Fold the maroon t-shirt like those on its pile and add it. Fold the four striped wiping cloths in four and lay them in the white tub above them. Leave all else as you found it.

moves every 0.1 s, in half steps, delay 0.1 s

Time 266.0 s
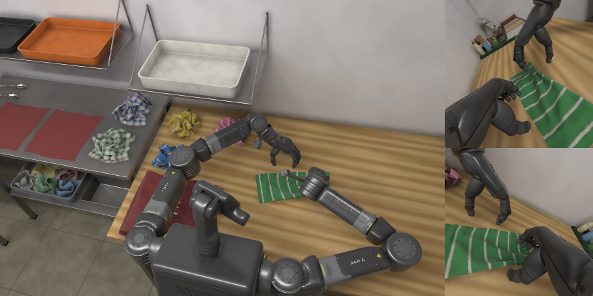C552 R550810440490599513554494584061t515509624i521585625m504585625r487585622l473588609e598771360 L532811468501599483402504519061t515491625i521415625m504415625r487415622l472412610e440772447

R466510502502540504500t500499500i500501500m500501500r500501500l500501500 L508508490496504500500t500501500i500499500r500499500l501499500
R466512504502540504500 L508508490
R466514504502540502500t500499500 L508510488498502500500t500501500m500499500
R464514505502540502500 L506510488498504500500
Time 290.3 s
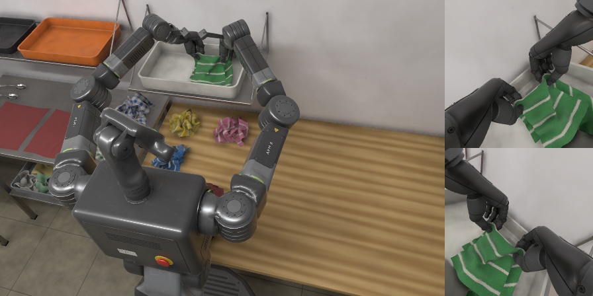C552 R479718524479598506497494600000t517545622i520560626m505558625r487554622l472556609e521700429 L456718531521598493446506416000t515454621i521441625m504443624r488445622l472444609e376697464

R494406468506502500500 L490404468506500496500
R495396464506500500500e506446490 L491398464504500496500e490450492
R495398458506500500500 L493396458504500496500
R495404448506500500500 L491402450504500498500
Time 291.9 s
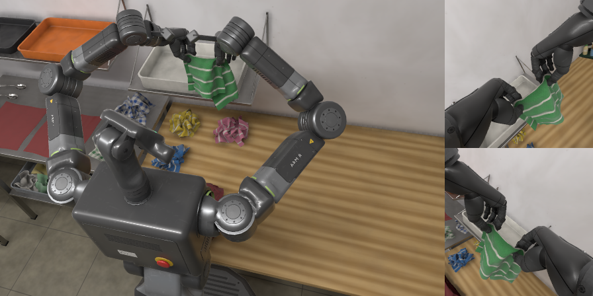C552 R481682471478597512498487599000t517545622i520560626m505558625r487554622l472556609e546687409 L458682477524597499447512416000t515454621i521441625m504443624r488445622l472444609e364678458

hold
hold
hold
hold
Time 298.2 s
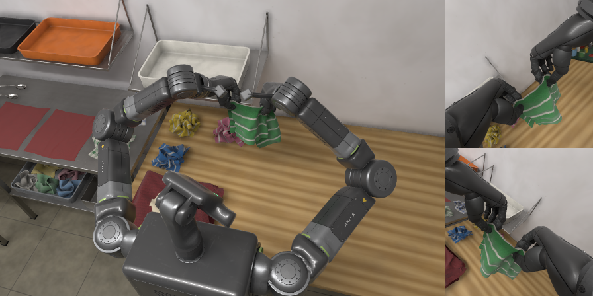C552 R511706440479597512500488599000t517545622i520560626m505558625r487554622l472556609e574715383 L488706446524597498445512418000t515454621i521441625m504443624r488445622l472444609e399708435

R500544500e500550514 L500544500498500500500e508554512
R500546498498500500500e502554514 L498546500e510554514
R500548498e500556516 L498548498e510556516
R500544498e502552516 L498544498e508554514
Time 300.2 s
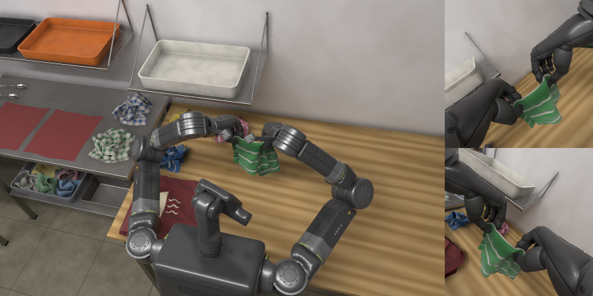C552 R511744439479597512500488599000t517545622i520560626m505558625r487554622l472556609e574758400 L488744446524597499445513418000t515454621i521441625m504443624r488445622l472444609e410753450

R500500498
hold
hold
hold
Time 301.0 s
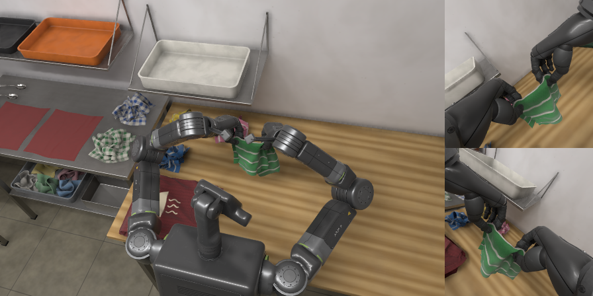C552 R511744439479597512500488599000t517545622i520560626m505558625r487554622l472556609e574758400 L488744446524597498445512418000t515454621i521441625m504443624r488445622l472444609e410754450

R512500494e518498482 L512498492e500488498
R530498486500498498500e537492463 L528498486e504472492
R552496477e555490439 L550496477e512456488
R566494471e563490423 L564496471500498500500e520444482
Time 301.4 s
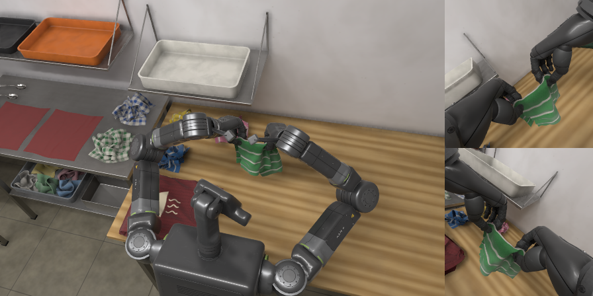C552 R516744437479597512499488599000t517545622i520560626m505558625r487554622l472556609e580757394 L493744444524597498445512418000t515454621i521441625m504443624r488445622l472444609e411749449

R574496469500498500500e565492411 L570496469e532444480
R572496471e557496413 L568498471500498500500e544458483
R560496477500498500500e541502433 L556498475500498500500e546472487
R542496483t500512495i500488496e525506456 L540498483e532476486
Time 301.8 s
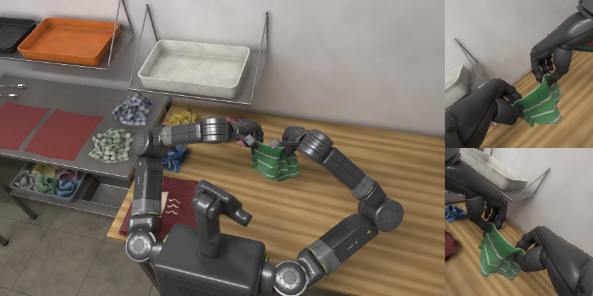C552 R530744432479597512498488599000t517545622i520560626m505558625r487554622l472556609e591755378 L507744438523597499446512417000t515454621i521441625m504443624r488445622l472444609e418740445

R522498490t499508497i500490497m500498499 L520498490
Rt499507497
Rt499503499i500493498m500499500r500501500l500502500
R498498498t498495501i500497499m500501500r500505500l500505500
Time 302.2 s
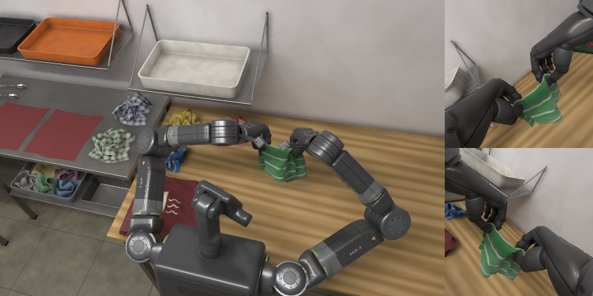C552 R533744431479597512498488599000t517544622i521559626m504559625r487554622l472556609e592756375 L510744437523597499446512417000t515454621i521441625m504443624r488445622l472444609e420738444

Rt498488502i500502500m500503501r500508500l500508500
Rt498487502i500503500m499503500r500507500
R498498498i500504500l500504500
Rt499496500m500501500
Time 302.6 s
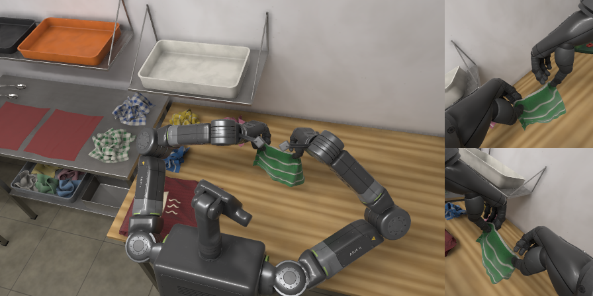C552 R533744431479597512498488599015t515532624i521561625m504562625r487562622l472564609e592756375 L510744437523597499446512417000t515454621i521441625m504443624r488445622l472444609e420738444

Rt500499500
Rt500498500i500502500m500503500r500503500l500503500
Ri500502500
Ri500502500
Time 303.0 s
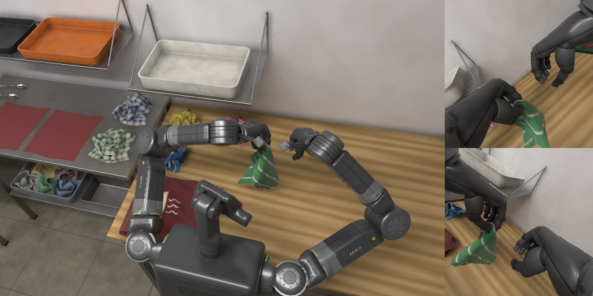C552 R533744431479597512498488599019t515530624i521563625m504564625r487564622l472566609e592756375 L510744437524597499446512417000t515454621i521441625m504443624r488445622l472444609e420738444

hold
Rt500497500i500503500m500502500r500503500l500503500
Rm500503500
hold
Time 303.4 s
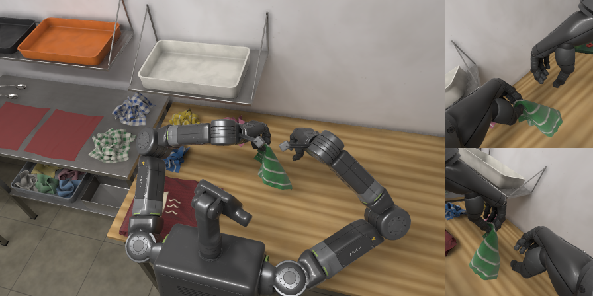C552 R533744431479597512498488599024t515527624i521566625m504566625r487567622l472569609e592756375 L510744437524597499446512417000t515454621i521441625m504443624r488445622l472444609e420738444

hold
R498498498t500498500i500502500m500501500r500501500l500502500
R508494496m500501500
R522490492t500497500i500503500m500502500r500502500l500502500
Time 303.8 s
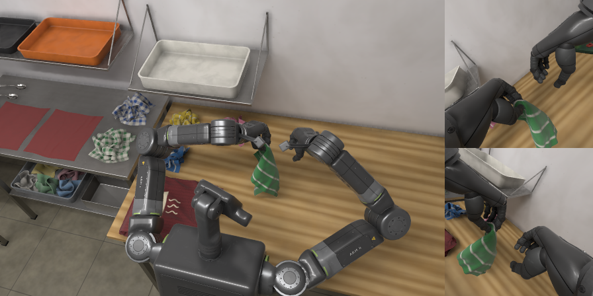C552 R534744431479597511498488599028t515525624i521568625m504568625r487568622l472571609e592756375 L510744437524597499446512417000t515454621i521441625m504443624r488445622l472444609e420738444

R542488487t500497500i500503500m500503500r500503500l500503500
R556488483
R566492481500496498500t500496500i500504500m500504500r500505500l500504500 L498496498502498502500
R570496481498494494500t500497500i500502500r500503500l500502500 L500496498502496504500e500480490
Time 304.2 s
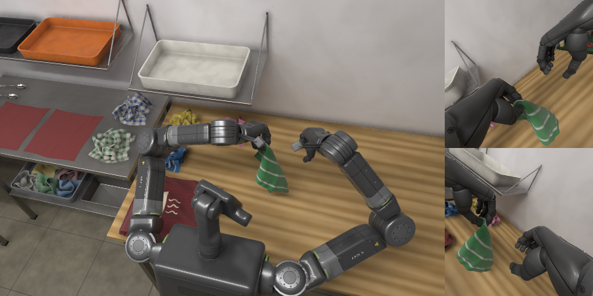C552 R544742428479597511497488599034t515522624i521572625m504571625r487572622l472574609e595758369 L510744437523597499446512416000t515454621i521441625m504443624r488445622l472444609e420738444

R572504485498490490500t500495500i500505500m500505500r500505500l500505500 L504496496502492508500e504462480
R576510487498486486500t500498500i500502500m500502500r500502500l500502500 L510496494502488514500e510448470
R580520491498482484500t500495500i500505500m500505500r500505500l500506500 L518496490504486516500e529444462
R586526493496480482500t501498500i500502500m500502500r500502500l500502500 L526494490504486516500e537444457
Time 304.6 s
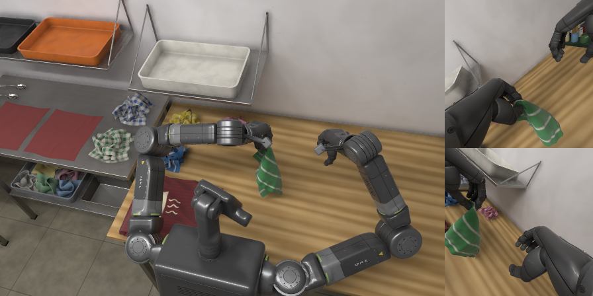C552 R560744426486599509487490599042t514518624i521576625m504576625r487576622l472578610e598762362 L512744437515599502451509413000t515454621i521441625m504443624r488445622l472444609e423728439

R590536497496482482500t501494500i500506500m500506500r500506500l501506500 L532494488504488516500e549454457
R590540499496482482500t500498500i500502500m500502500r500502500l501501500 L534494488502488516500e555460455
R576536499498486486500t500495500i500505500m500505500r500505500l500504500 L532496488502490512500e553472463
R556528499500488490500 L524496490502492508500
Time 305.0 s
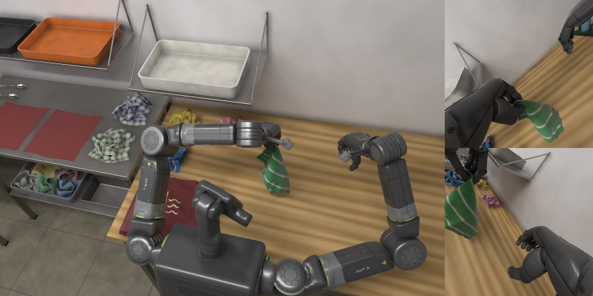C552 R578752426496600505475494597051t515514624i521580625m504580625r487581622l473583610e600766356 L519743435504600504458505409000t515454621i521441625m504443624r488445622l472444609e432720430

R528514500500494494500 L510496494502496504500
R508504500
R498498500500500498500t500499500
hold
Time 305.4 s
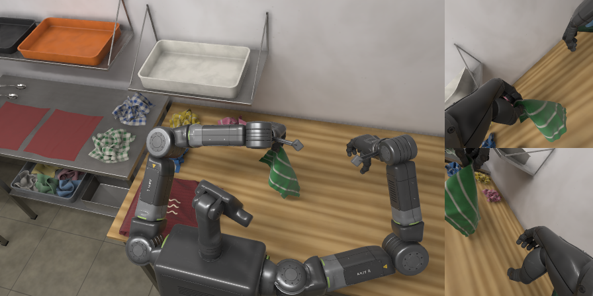C552 R583754426498600505472495596057t515511624i521583625m504583625r487584622l472585610e601767354 L520743435502600505460505409000t515454621i521441625m504443624r488445622l472444609e435720429

hold
hold
hold
hold
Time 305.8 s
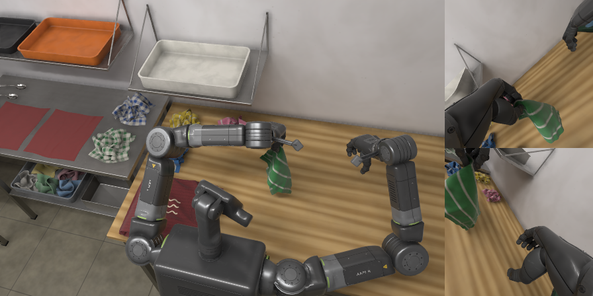C552 R583754426499600505472495596057t515511624i521583625m504583625r487584622l472585610e601767354 L520743434502600505459505409000t515454621i521441625m504443624r488445622l472444609e435720429

hold
hold
hold
hold
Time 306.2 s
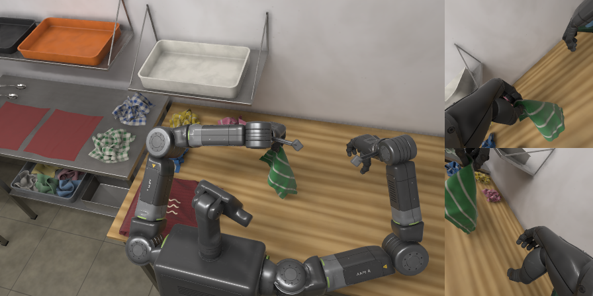C552 R583754426499600505472495596057t515511624i521583625m504583625r487584622l472585610e601767354 L520743434502600505459505409000t515454621i521441625m504443624r488445622l472444609e435720429

hold
hold
hold
hold
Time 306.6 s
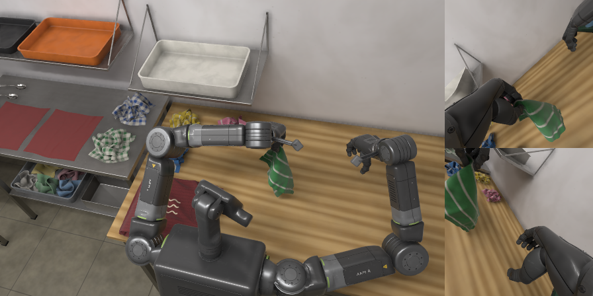C552 R583754426499600505472495596057t515511624i521583625m504583625r487584622l472585610e601767354 L520743434502600505459505409000t515454621i521441625m504443624r488445622l472444609e435720429

hold
hold
hold
hold
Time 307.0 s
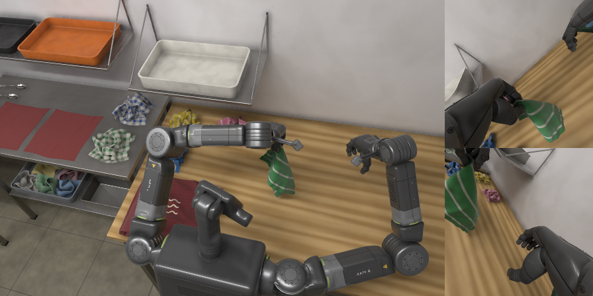C552 R583754426499600505472495596057t515511624i521583625m504583625r487584622l472585610e601767354 L520743434502600505459505409000t515454621i521441625m504443624r488445622l472444609e435720429

hold
hold
hold
hold
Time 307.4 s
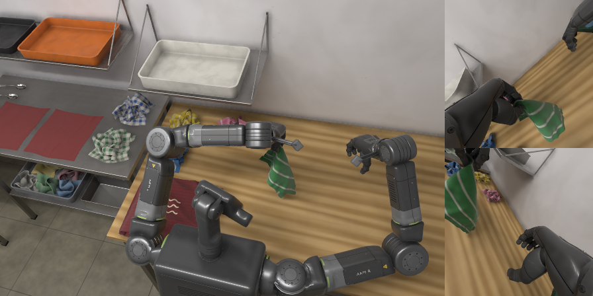C552 R583754426499600505472495596057t515511624i521583625m504583625r487584622l472585610e601767354 L520743434502600505459505409000t515454621i521441625m504443624r488445622l472444609e435720429

hold
hold
hold
hold
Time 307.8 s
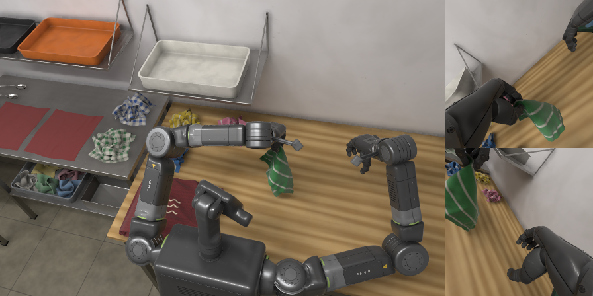C552 R583754426499600505472495596057t515511624i521583625m504583625r487584622l472585610e601767354 L520743434502600505459505409000t515454621i521441625m504443624r488445622l472444609e435720429

hold
hold
hold
hold
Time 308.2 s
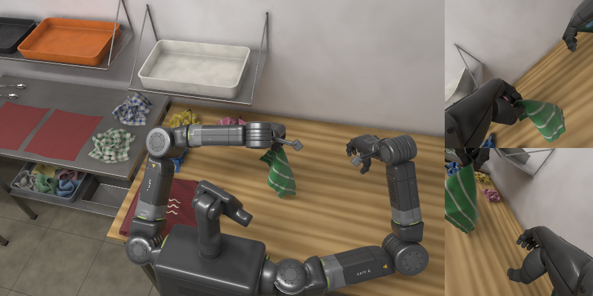C552 R583754426499600505472495596057t515511624i521583625m504583625r487584622l472585610e601767354 L520743434502600505459505409000t515454621i521441625m504443624r488445622l472444609e435720429

hold
hold
hold
hold
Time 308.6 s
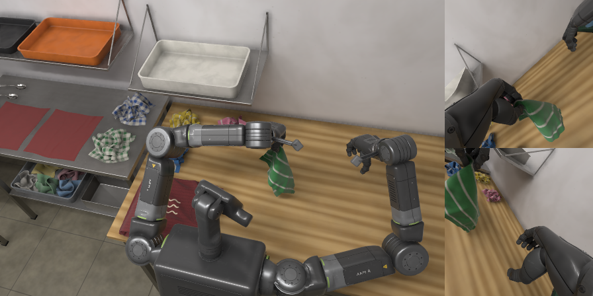C552 R583754426499600505472495596057t515511624i521583625m504583625r487584622l472585610e601767354 L520743434502600505459505409000t515454621i521441625m504443624r488445622l472444609e435720429

hold
hold
hold
hold
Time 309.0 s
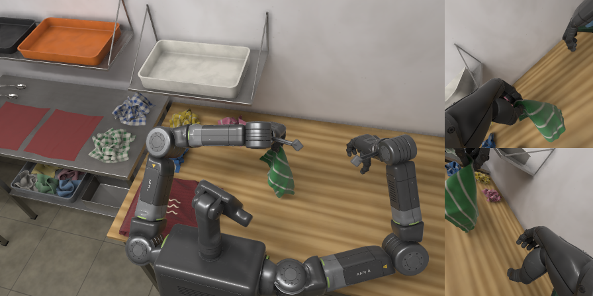C552 R583754426499600505472495596057t515511624i521583625m504583625r487584622l472585610e601767354 L520743434502600505459505409000t515454621i521441625m504443624r488445622l472444609e435720429

hold
hold
hold
hold
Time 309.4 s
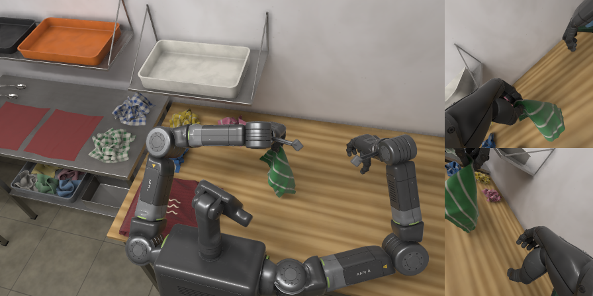C552 R583754426499600505472495596057t515511624i521583625m504583625r487584622l472585610e601767354 L520743434502600505459505409000t515454621i521441625m504443624r488445622l472444609e435720429

hold
hold
hold
hold
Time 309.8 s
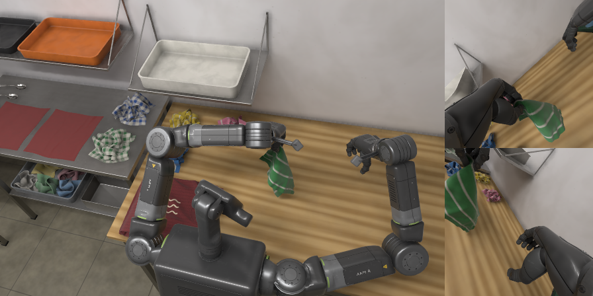C552 R583754426499600505472495596057t515511624i521583625m504583625r487584622l472585610e601767354 L520743434502600505459505409000t515454621i521441625m504443624r488445622l472444609e435720429

hold
hold
hold
hold
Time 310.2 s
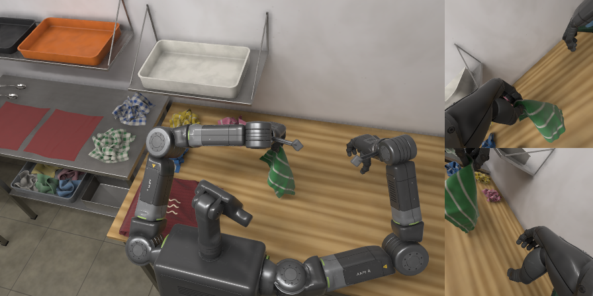C552 R583754426499600505472495596057t515511624i521583625m504583625r487584622l472585610e601767354 L520743434502600505459505409000t515454621i521441625m504443624r488445622l472444609e435720429

hold
hold
hold
hold
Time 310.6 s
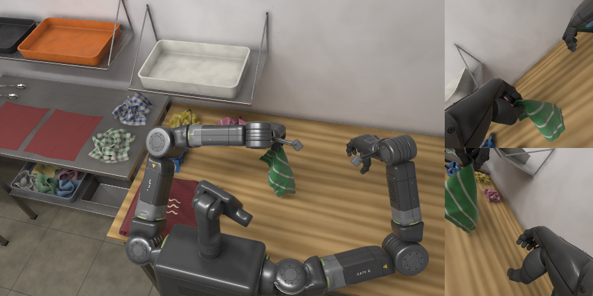C552 R583754426499600505472495596057t515511624i521583625m504583625r487584622l472585610e601767354 L520743434502600505459505409000t515454621i521441625m504443624r488445622l472444609e435720429

hold
hold
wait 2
L502504498500506500500
L508510496500514500500
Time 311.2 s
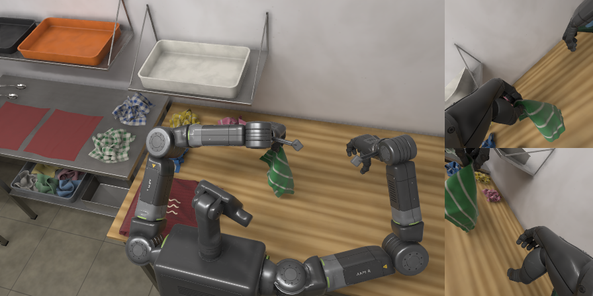C552 R583754426499600505472495596057t515511624i521583625m504583625r487584622l472585610e601767354 L520743434502600505458505409000t515454621i521441625m504443624r488445622l472444609e435720429

L514522494502524500500
L516530494502532498500
L516536496502536498500
L516538496500536498500
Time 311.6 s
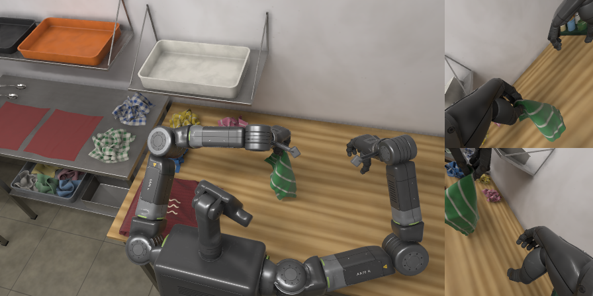C552 R583754426499600505472495596057t515511624i521583625m504583625r487584622l472585610e601767354 L524749434503600505441506419000t515454621i521441625m504443624r488445622l472444609e434725433

L514540498500534498500
L514542498502530498500
L512548506502522498500
L514550516502514498500e498530518
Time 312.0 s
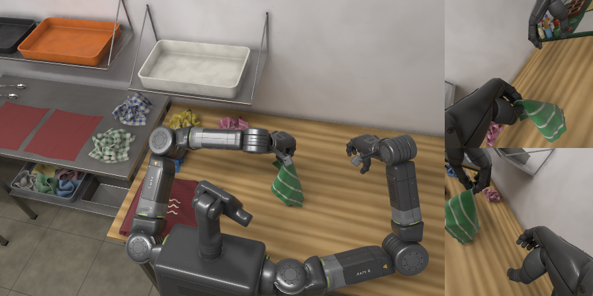C552 R583754426499600505472495596057t515511624i521583625m504583625r487584622l472585610e601767354 L527758434505600505426507433000t515454621i521441625m504443624r488445622l472444609e433732439

L514554530502508498500
L517556540502506498500
L519560548502506496500
L519562556502506496500
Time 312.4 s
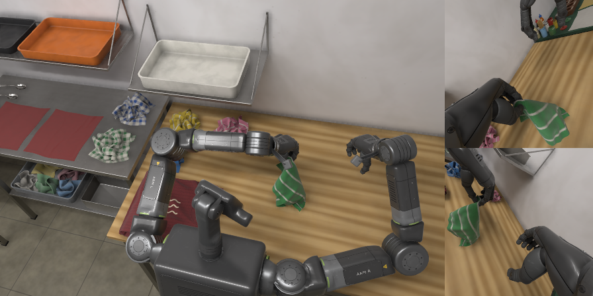C552 R583754426499600505472495596057t515511624i521583625m504583625r487584622l472585610e601767354 L531769442507600506423509437000t515454621i521441625m504443624r488445622l472444609e433740443

L519562560502506496500
L519560562502506496500
L519558560
L517558558502504498500e508542510
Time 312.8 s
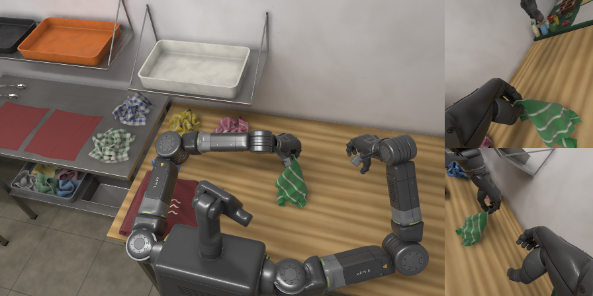C552 R583754426499600505472495596057t515511624i521583625m504583625r487584622l472585610e601767354 L536782454509599507421511440000t515454621i521441625m504443624r488445622l472444609e433750446

L517556552502504496500e506538508
L515556552504502496500
L515556554
L515556556502500498500
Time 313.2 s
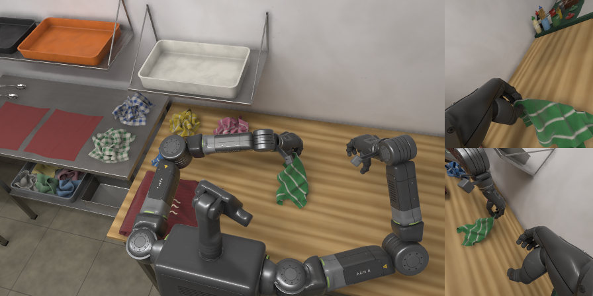C552 R583754426499600505472495596057t515511624i521583625m504583625r487584622l472585610e601767354 L539794465511599508420513441000t515454621i521441625m504443624r488445622l472444609e435757448

L517556556502500496500
L515554556
L515550556502500496500
L515546556504500496500e524530494
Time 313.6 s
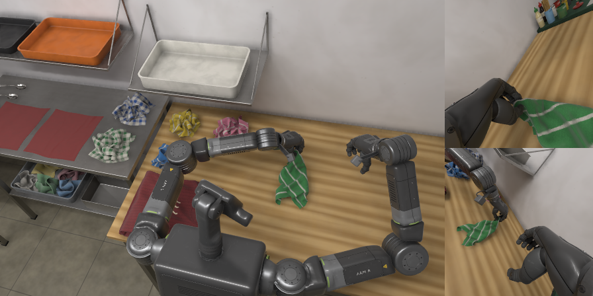C552 R583754426499600505472495596057t515511624i521583625m504583625r487584622l472585610e601767354 L543805477512599509420515442000t515454621i521441625m504443624r488445622l472444609e439766448

L513540554
L511536552504500496500
L511532552
L511530552502500496500
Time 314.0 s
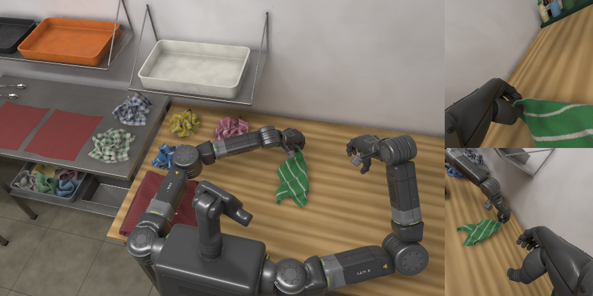C552 R583754426499600505472495596057t515511624i521583625m504583625r487584622l472585610e601767354 L546813488514598511420517442000t515454621i521441625m504443624r488445622l472444609e443771446

L511524550502500496500
L509522548502498496500
L505516538502498496500
L504510528
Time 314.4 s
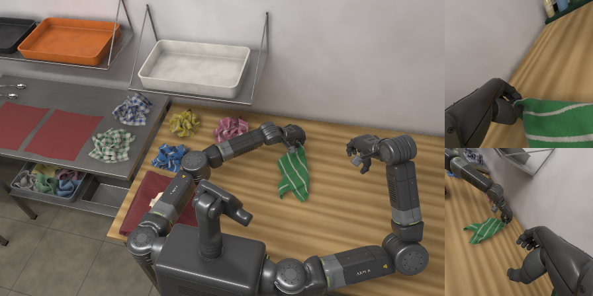C552 R583754426499600505472495596057t515511624i521583625m504583625r487584622l472585610e601767354 L548818497516598511421520442000t515454621i521441625m504443624r488445622l472444609e450776443

L502504514502500498500
hold
hold
L496496498502500500500
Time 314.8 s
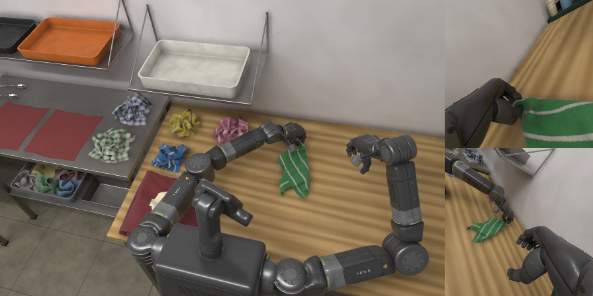C552 R583754426499600505472495596057t515511624i521583625m504583625r487584622l472585610e601767354 L549819500517598512421521442000t515454621i521441625m504443624r488445622l472444609e452777442

hold
hold
R494506500500502500500 Lt502489496
R492514504500504500500 L498498498t502490496
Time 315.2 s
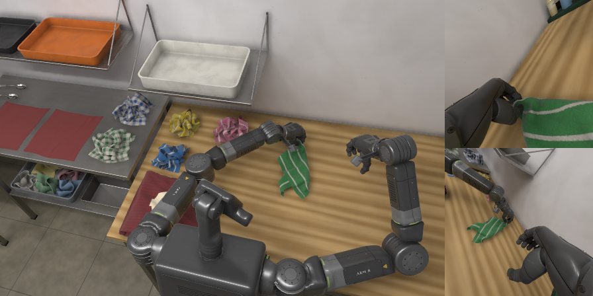C552 R582755426499600505472495596057t515511624i521583625m504583625r487584622l472585610e601767354 L549819500517598513421521442000t515454621i521441625m504443624r488445622l472444609e452776442

R488526506500506500500 Lt501495498i500509497m500501500r500499500l500499500
R484536508500508500500 L500496500t500506502i500503499m500498501r500496500l500495500
R478544512500510500500 Lt500513503i500498500m500496501r500493500l500493500
R476544514500510500500 Lt500514503
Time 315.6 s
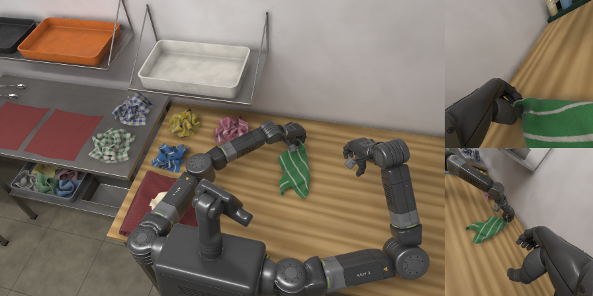C552 R580762428499600505477495597057t515511624i521583625m504583625r487584622l472585610e601770351 L549819500517598513421521442002t515459622i521442625m504441625r488442622l472440609e453777442

R472546514500508500500 Lt500514502i500493500m500494500r500493500l500493500
R470548514500508498500 L498494498t500505501i500497500m500498500r500498500l500497500
R468550516500510500500 Lt500506500i500494500m500495500r500494500l500494500
R466552518500510500500 L498492496t500502500i500497500m500497500r500497500l500497500
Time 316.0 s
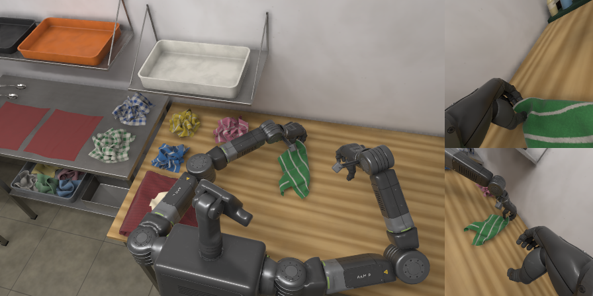C552 R575772431500600505483495598057t515511624i521583625m504583625r487584622l472585610e602773349 L549818500517598513421521442019t515470624i521436625m504436625r488436622l472434609e453776441

R462556517500512500500e500510494 L496484496498502502500t500505500i500494500m500494500r500494500l500494500
R456558519500514500500 L494474496496506504500t500502500i500498500m500498500r500498500l500498500
R452558521502516500500 L492462494496508506500t500506500i500495500m500495500r500495500l500495500
R446562523502516500500 L490458490496506506500t500503500i500498500m500498500r500498500l500498500
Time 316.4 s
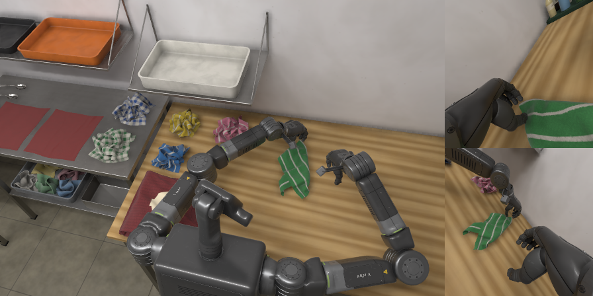C552 R567784435500600505493495600057t515511624i521583625m504583625r487584622l472585610e602776349 L549814500515598510419518444028t515474624i521431625m504431625r488431622l472429609e455774441

R446562525500516500500 L490460490498506504500t500506500i500495500m500495500r500495500l500495500
R448562525500516500500 L488468490498508504500t500503500i500498500m500498500r500498500l500497500
R454558525500514500500 L484480488496512506500t500506500i500495500m500494500r500494500l501494500
R458558523500512500500 L480490484496516506500t500502500i500498500m500497500r500498500l501498500
